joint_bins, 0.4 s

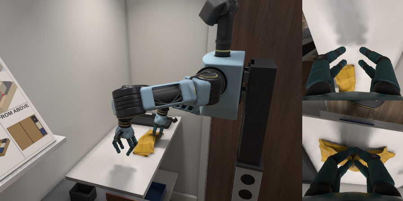R joints 2 6 -38 115 -1 -103 -64, 375 -57 61, 21 1 -98, -21 98 -3, 0, tips 18 -3 132, 19 7 133, -19 10 133, -19 -6 133. L joints 93 49 -119 110 -102 63 66, 440 201 100, 7 0 -100, 100 4 7, 31, tips 18 23 131, 19 -24 131, -19 -23 131, -19 23 131. Torso joints 790. Base. Camera -37 970 702, 37 -85 -37, -92 -39 -3

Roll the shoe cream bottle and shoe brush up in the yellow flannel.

115 130 122 132 121 135 140 1 128 128 128 128 128 128 128 128 128 128 128 128 128 128 128 128 128 128 128 70 128 128 128 128 128 128 128 128 128 128 128 128 128 128 128 128
